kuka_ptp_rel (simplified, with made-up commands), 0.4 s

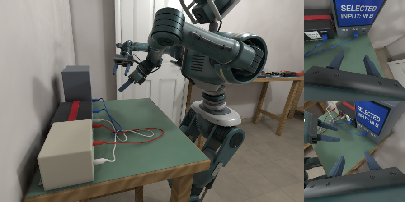R joints 80 90 -77 121 -63 54 -38, 412 -276 1059, 36 61 -70, 87 -50 0, 60. L joints 107 2 -109 113 -130 69 102, 423 -111 1016, 66 -28 -70, -40 -91 -1, 60. Torso joints 417. Base. Camera 557 692 1238, -32 -89 -33, -95 32 5

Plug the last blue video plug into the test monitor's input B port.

END
